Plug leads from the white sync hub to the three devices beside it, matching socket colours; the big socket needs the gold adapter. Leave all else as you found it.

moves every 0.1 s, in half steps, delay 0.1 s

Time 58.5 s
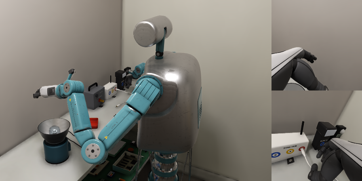C525 R488700708464592489475502597011t517529606i518565608m506543574e565685648 L403640545478555581597501526096t515512623i521394624m504394625e467664467

R489500461497466514500
R488500459495464513500
R489500457490464513500
R490502455489466513500
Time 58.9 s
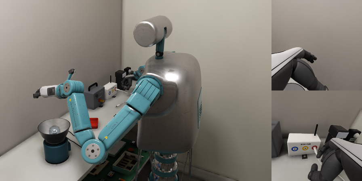C525 R486700699459588476451501587011t517529606i518565608m506543574e571684647 L403640545478555581597501526096t515512623i521394624m504394625e467664467

R490502453489466513500
R492504454488466515500
R492504454486466514500
R491508456487466512500
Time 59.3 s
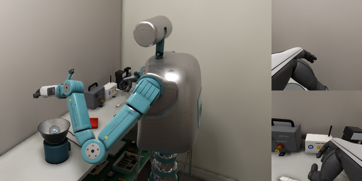C525 R484700689460582459430502572011t517529606i518565608m506543574e574682648 L403640545478555581597501526096t515512623i521394624m504394625e467664467

R492514460489466511500
R492528467493476508500
R491542473496488505500
R493546480
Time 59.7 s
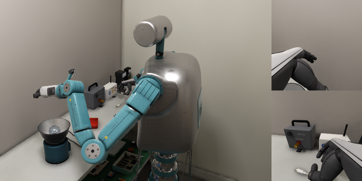C525 R483703680465575444416501554011t517529606i518565608m506543574e574682649 L403640545478555581597501526096t515512623i521394624m504394625e467664467

R495540490
R499526497500500500500
hold
hold
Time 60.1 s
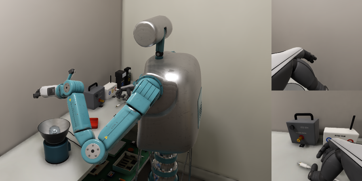C525 R482711677465574443415500553011t517529606i518565608m506543574e573684645 L403640545478555581597501526096t515512623i521394624m504394625e467664467

hold
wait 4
R494506493
R489514485
R483520476500502500500
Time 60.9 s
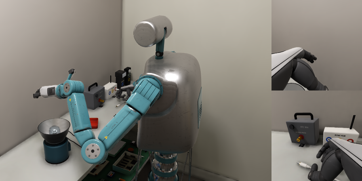C525 R481712676465574443415500553011t517529606i518565608m506543574e573684645 L403640545478555581597501526096t515512623i521394624m504394625e467664467

R482524474
R486524480
R492520486
R496518494
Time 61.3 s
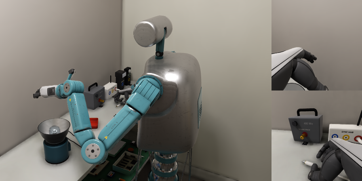C525 R478716672464574443415500553011t517529606i518565608m506543574e571686641 L403640545478555581597501526096t515512623i521394624m504394625e467664467

R499516497
hold
hold
R500502500t500502500i500497500
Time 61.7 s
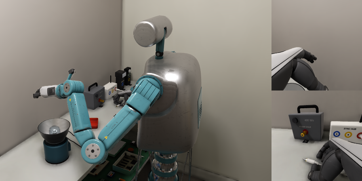C525 R478719671464574443415500553011t517529606i518565608m506543574e571686640 L403640545478555581597501526096t515512623i521394624m504394625e467664467

Rt500504500i500495500
hold
Rt500503500i500495500
Rt500502500i501495500
R501502498t500502500
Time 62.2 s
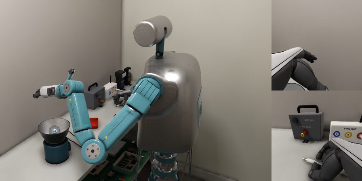C525 R477719671464574443415500553005t518532606i518561608m506543574e571686640 L403640545478555581597501526096t515512623i521394624m504394625e467664467

Rt500502500i501495500
Rt499503500i500495500
Ri500495500
Rt500499500i500500499
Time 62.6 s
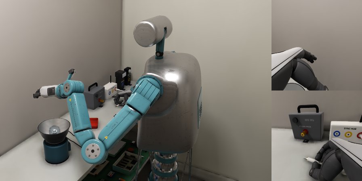C525 R478719671464574443415500553000t518535606i519556608m506543574e571686640 L403640545478555581597501526096t515512623i521394624m504394625e467664467

Rt500502498i501497498m500500499
Rt500503497i501496497m500500498
Rt500504498i501495498m500500497
Rt500505498i501494498
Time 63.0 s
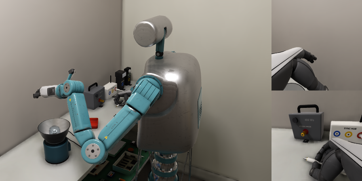C525 R478719671464574443415500553000t518535606i519555607m506543572e571686640 L403640545478555581597501526096t515512623i521394624m504394625e467664467

Rt500506498i501494497m501500497
Rm501500497
Rt501507497i501493496m500500497e521486523
Rt501508497i501492496e539468548
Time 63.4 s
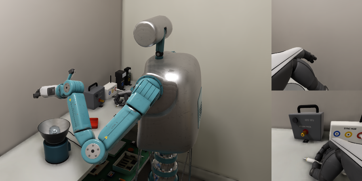C525 R477719671464574443416500553000t518535606i519555608m507543569e571686640 L403640545478555581597501526096t515512623i521394624m504394625e467664467

Rt501509496m500501498e545458560
Ri501491495m500501499e538452562
R500502500t501510495e532448562
Ri502490494e525446563
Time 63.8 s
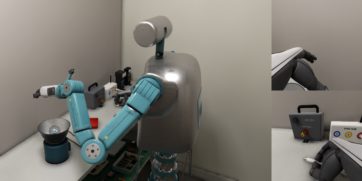C525 R477719671464574443415500553000t518535607i519554608m506544567e579678652 L403640545478555581597501526096t515512623i521394624m504394625e467664467

Rt501511494e517444562
Re510442562
Rt501512494i502489493e503440559
R500494500e500452543
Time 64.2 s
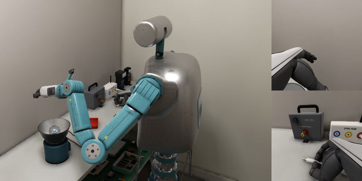C525 R478719671464574443415500553000t518535606i520555608m506544567e582666665 L403640545478555581597501526096t515512623i521394624m504394625e467664467

R500482500t501513493i502488492m500500499e503468525
R495464492i503487492
R491448484t501511494i502490494m500500497
R489448479500506500500t501509495i502492495
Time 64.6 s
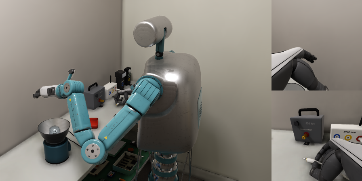C525 R477714670464574443416500554000t518535607i519554608m506544566e583658672 L403640545478555581597501526096t515512623i521394624m504394625e467664467

R493462474500516500500m500501498
R496476477499526502500m500501499
R498486484499534502500
R500492489500538500500
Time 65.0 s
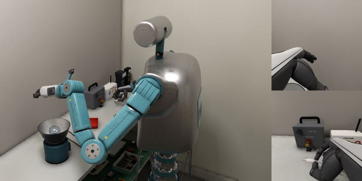C525 R476707665457574449424500564000t518535607i520554608m506545563e586661668 L403640545478555581597501526096t515512623i521394624m504394625e467664467

R499494491500538500500
R500496489500538500500
R501496487501538498500
R499494487501538498500
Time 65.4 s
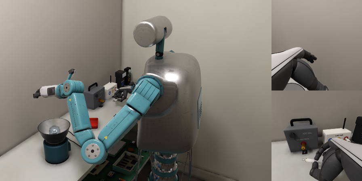C525 R475706663444574462445500583000t518535607i520554608m506545563e587676647 L403640545478555581597501526096t515512623i521394624m504394625e467664467

R499494487500538500500
R497494486500538500500e468532412
R498496484501538498500e472520435
R498496484501538498500e474514451
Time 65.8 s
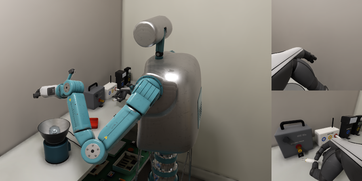C525 R475704661436574479470501595000t518535607i520554608m506545563e582686627 L403640545478555581597501526096t515512623i521394624m504394625e467664467

R497496486502538501500e475514460
R496496488502538501500e471512469
R496498488501538498500e466512476
R496498488501538498500e463512484
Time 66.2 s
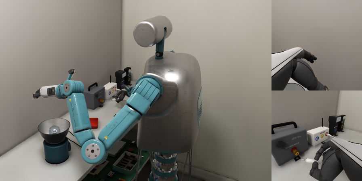C525 R474704659433574498498501600000t518535607i520554608m506545563e576688618 L403640545478555581597500526096t515512623i521394624m504394625e467664467

R495498490500538500500e461512491
R495498492500538500500e457512500
R495500492500538500500e453510505
R495500492501536498500e450510506
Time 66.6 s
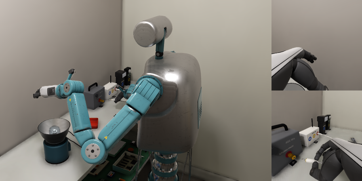C525 R473703657435574517526501597000t517535607i520554608m506545563e568691615 L403640545478555581597501526096t515512623i521394624m504394625e467664467

R494502493501532498500e452508507
R482510495500522500500e457506516
R470520501e462504530
R465526508e470502540
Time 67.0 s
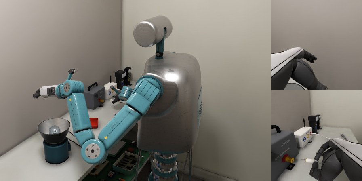C525 R471705656440574530545500590000t517535607i520554608m506545563e558693617 L403640545478555581597501526096t515512623i521394624m504394625e467664467

R470528512e477498543
R482520508e486498531
R494508504e494498515
hold
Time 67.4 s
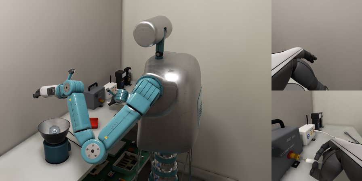C525 R465709658440574530545500590000t517535607i520554608m506545563e553693625 L403640545478555581597501526096t515512623i521394624m504394625e467664467

hold
R497500501499504497500t502509495
R492500503499510497500
R490500505499514497500
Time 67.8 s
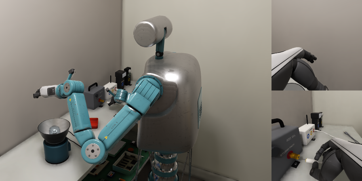C525 R465709658441575531546500589000t518535607i520554608m506545563e552693625 L403640545478555581597501526096t515512623i521394624m504394625e467664467

R490500505499514497500
R492500505500510500500
R492500505
R492500505
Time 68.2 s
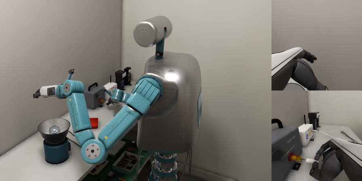C525 R463709660445576535554500584000t518535607i520554608m506545563e546693623 L403640545478555581597501526096t515512623i521394624m504394625e467664467

R490500505
hold
hold
hold
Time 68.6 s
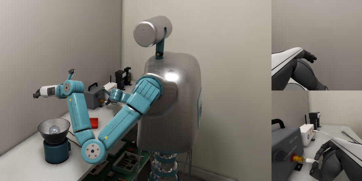C525 R462709660445576535554500584000t518535607i520554608m506545563e545693623 L403640545478555581597501526096t515512623i521394624m504394625e467664467

R492498503
R485498505
R483498506t503510494i500491494
R481500505t504512493i501489493
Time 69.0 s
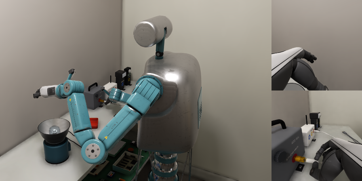C525 R460709661445576535554500584000t517535606i520555608m506545563e543692623 L403640545478555581597501526096t515512623i521394624m504394625e467664467

R478498507t504514492i502488492
R480498507t503515491i503486491
R483496506t503517491i504484490
Rt502518490i504482488
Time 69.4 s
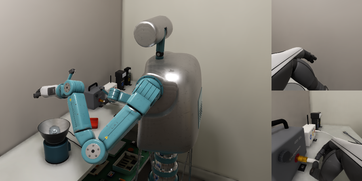C525 R458709661445576535554500584000t518536605i519555608m506545563e541692623 L403640545478555581597501526096t515512623i521394624m504394625e467664467

hold
hold
R484500507
R481502510
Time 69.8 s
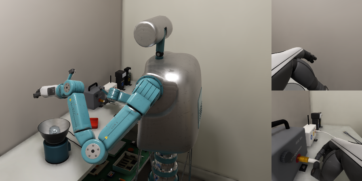C525 R458709661445576535554500584000t515536605i518556609m506545563e540692623 L403640545478555581597501526096t515512623i521394624m504394625e467664467

R481500510
hold
hold
R494500504t504513494i503486491
R500500500t501504498i501495497
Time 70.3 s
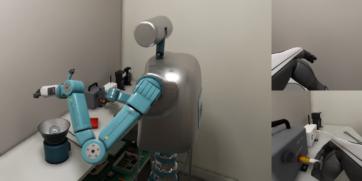C525 R457709662445576535554500584000t514537605i518556609m506545563e540692623 L403640545478555581597501526096t515512623i521394624m504394625e467664467

R500500500t500499500i500501500
R500500500t500499500
Rt500498500i500502500
Rt500497501i500502500
Rt500493500i499507499m500499502
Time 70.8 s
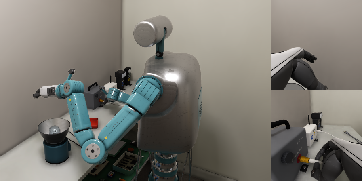C525 R457709662444575535553500585001t514535605i518557609m506545563e540692623 L403640545478555581597501526096t515512623i521394624m504394625e467664467

Rt501492501i499509499m500499505
Rt502496500i499506499m500498507
R501498498t503500501m500499507
R503484497m500500506e500498506
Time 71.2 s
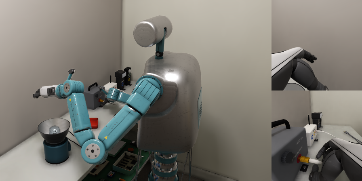C525 R457709662445576535553500584012t515528606i518565608m506544568e540692623 L403640545478555581597501526096t515512623i521394624m504394625e467664467

R507468492e498498506
R518448488e501500503
R533440487m500500501
R555460507502504501500
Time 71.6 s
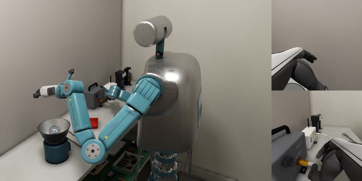C525 R459703660444575535553500585010t517529606i517565608m506544573e540692624 L403640545478555581597501526096t515512623i521394624m504394625e467664467

R576488530503508503500
R586514550505512504500
R585530559505512504500e588494521
R582534560505512504500e588490521
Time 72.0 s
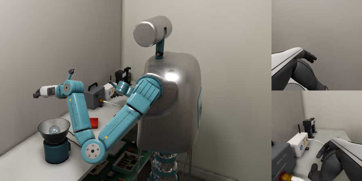C525 R474699666445574539557500582010t517529606i517565608m506543574e552692625 L403640545478555581597501526096t515512623i521394624m504394625e467664467

R585532559504512506500e586484516
R588528556502512505500e584478509
R589522554503514503500e580474505
R592518551504520501500e566476500
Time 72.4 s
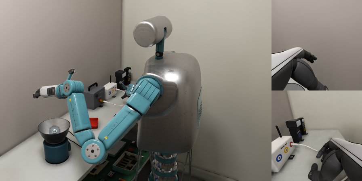C525 R491705679446571545564500577010t517529606i517565608m506543574e571689629 L403640545478555581597501526096t515512623i521394624m504394625e467664467

R593512549502524501500e556478494
R594506545500526500500e550480492
R595500541500526500500e547478490
R598498540501526498500e545478490
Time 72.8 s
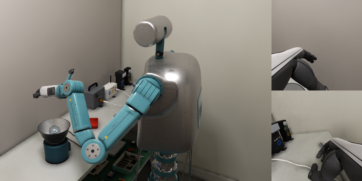C525 R511708690452569554575501566010t517529606i517565608m506543574e584684629 L403640545478555581597501526096t515512623i521394624m504394625e467664467

R598496540501526498500e541478488
R596496540500526500500e537478488
R596494540500526500500e532478489
R598496540501528498500e525482490
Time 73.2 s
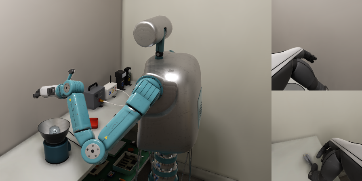C525 R532707700463569562586501551010t517529606i517565608m506543574e593679627 L403640545478555581597501526096t515512623i521394624m504394625e467664467

R597496542503530499500e520486493
R595498543504530501500e516490493
R593500543506528500500e513490494
R589502541506528500500e507494498
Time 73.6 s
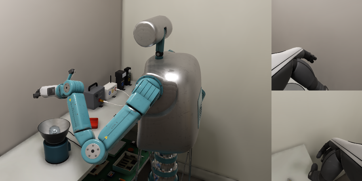C525 R553706709476568569595500532010t517529606i517565608m506543574e598675625 L403640545478555581597500526096t515512623i521394624m504394625e467664467

R584502539508528501500e499500504
R563502531506524500500e497504507
R541500520504516500500
R520498510503508499500
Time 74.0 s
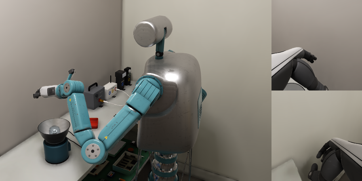C525 R570707718490565575599500513010t517529606i517565608m506543574e599675626 L403640545478555581597501526096t515512623i521394624m504394625e467664467

R506500502
R500500500500502500500
hold
hold
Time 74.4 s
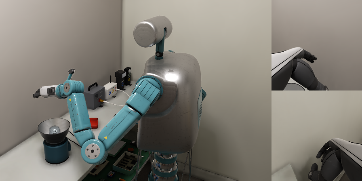C525 R573706719493564576600500509010t517529606i517565608m506543574e598675626 L403640545478555581597501526096t515512623i521394624m504394625e467664467

B500500501
B501504510
B503510526
B505517544
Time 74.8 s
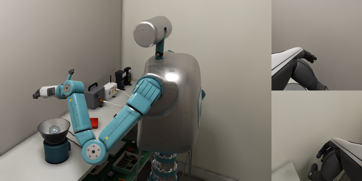C525 R569707719491564576599500511010t517529606i517565608m506543574e597675626 L403640542476555580596501528096t515512623i521394624m504394625e467664465

B507521556
B507523561
B507523560
B506520553
